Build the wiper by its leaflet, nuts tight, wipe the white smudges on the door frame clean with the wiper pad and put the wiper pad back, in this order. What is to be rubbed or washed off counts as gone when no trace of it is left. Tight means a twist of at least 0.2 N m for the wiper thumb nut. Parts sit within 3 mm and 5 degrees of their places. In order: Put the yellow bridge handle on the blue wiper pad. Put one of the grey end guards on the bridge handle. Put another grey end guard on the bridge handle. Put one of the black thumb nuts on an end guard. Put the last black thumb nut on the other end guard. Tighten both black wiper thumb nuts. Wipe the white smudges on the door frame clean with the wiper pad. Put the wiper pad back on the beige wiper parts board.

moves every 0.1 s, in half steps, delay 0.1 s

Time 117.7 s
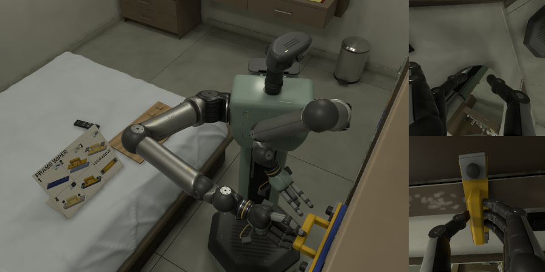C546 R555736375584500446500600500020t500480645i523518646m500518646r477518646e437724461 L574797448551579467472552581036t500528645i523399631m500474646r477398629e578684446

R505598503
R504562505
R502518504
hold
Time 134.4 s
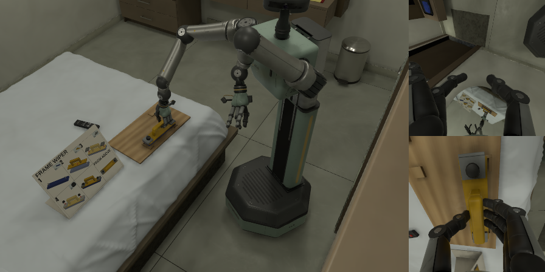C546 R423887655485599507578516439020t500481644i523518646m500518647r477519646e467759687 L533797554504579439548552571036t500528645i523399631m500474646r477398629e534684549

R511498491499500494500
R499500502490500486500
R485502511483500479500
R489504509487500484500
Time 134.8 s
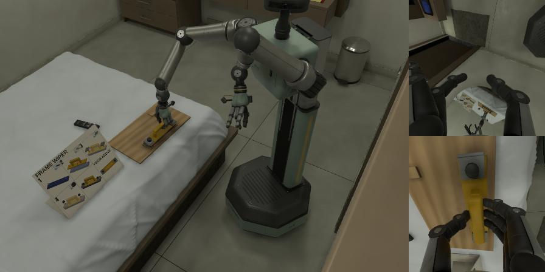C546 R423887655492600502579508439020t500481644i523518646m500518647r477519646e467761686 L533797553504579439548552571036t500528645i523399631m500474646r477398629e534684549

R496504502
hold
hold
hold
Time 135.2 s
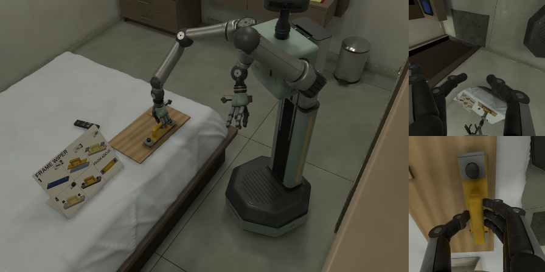C546 R422888656498600498579501439020t500480644i523518646m500518647r477519647e467761685 L533797553504579439548552571036t500528645i523399631m500474646r477398629e534684549

hold
R503500500500500500500t500518492i500490496m500489496r500489496
Rt500506498i500497499m500496499r500496499
R503498500t500499500i500501500m500501500r500501500
hold
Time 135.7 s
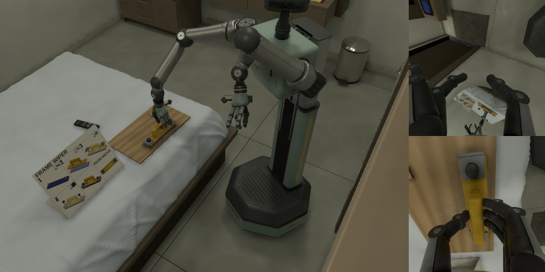C546 R422888656498600499579501439022t500478645i523518646m500518647r477519647e467762685 L533797553504579439548552571036t500528645i523399631m500474646r477398629e534684549

Ri500501500m500502500r500502500
Rt500500499i500501500
Rt500498500i500504500m500503500r500503500
Rt500494500i500507500m500507500r500506500
Rt500491500i500508500m500508500r500508500
Rr500506500
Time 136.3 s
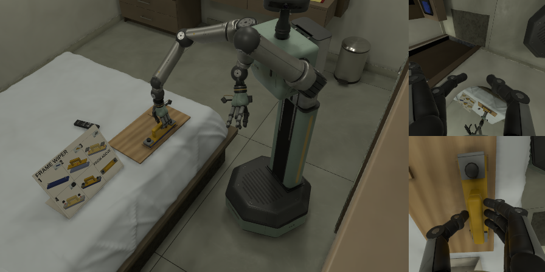C546 R422889656498600498579501439034t500473645i523525646m500525647r477525647e467762685 L533797553504579439548552571036t500528645i523399631m500474646r477398629e534684549

Rt500496500i500504500
Rt500499500
hold
hold
R501494498
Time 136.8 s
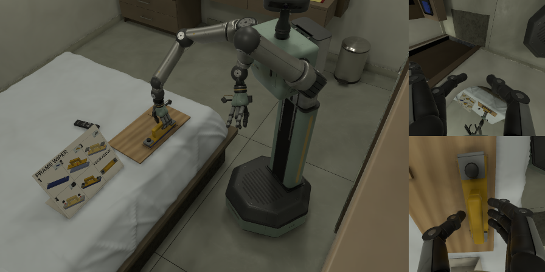C546 R422889656498600498579501439041t500469645i523529646m500528647r477528647e467762685 L533797553504579439548552571036t500528645i523399631m500474646r477398629e534684549

R501472498
R503448500
R511434498
R519430497
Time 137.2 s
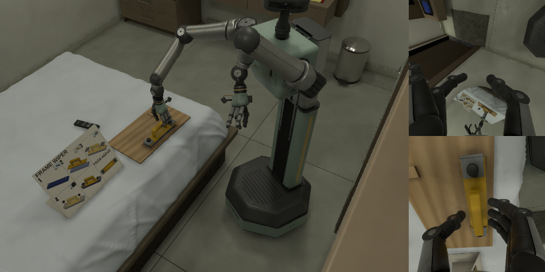C546 R422880655497600498579501439041t500469645i523529646m500528647r477528647e467756690 L533797553504579439548552571036t500528645i523399631m500474646r477398629e534684549

R526428494
R535428492
R537426492e512462535
R536430491e509462526
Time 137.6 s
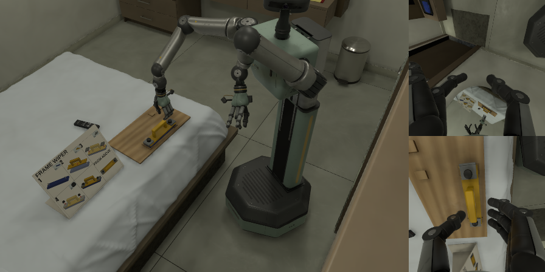C546 R429864654497600498579501439041t500469645i523529646m500528647r477528647e470747700 L533797553504579439548552571036t500528645i523399631m500474646r477398629e534684549

R523456494e505478513
hold
hold
hold
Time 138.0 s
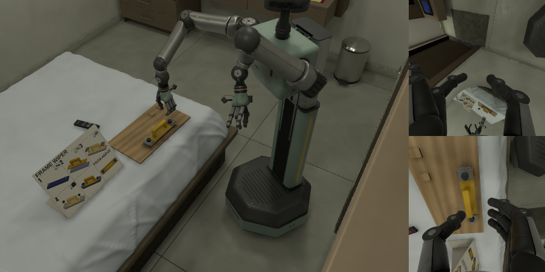C546 R431859653497600498579501439041t500469645i523529646m500528647r477528647e471744702 L533797553504579439548552571036t500528645i523399631m500474646r477398629e534684549

hold
hold
hold
hold
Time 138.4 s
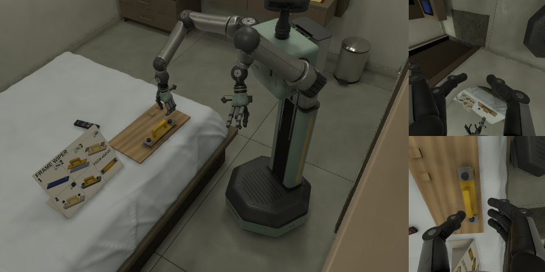C546 R431859653497600498579501439041t500469645i523529646m500528647r477528647e471744702 L533797553504579439548552571036t500528645i523399631m500474646r477398629e534684549

hold
hold
hold
hold
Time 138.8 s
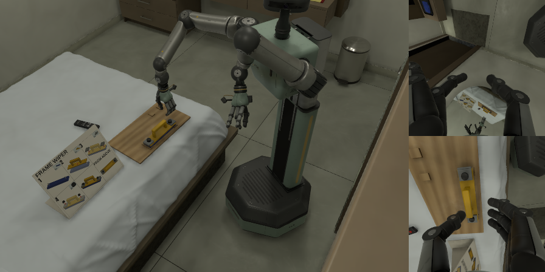C546 R431859653498600498579501439041t500469645i523529646m500528647r477528647e471744702 L533797553504579439548552571036t500528645i523399631m500474646r477398629e534684549

done
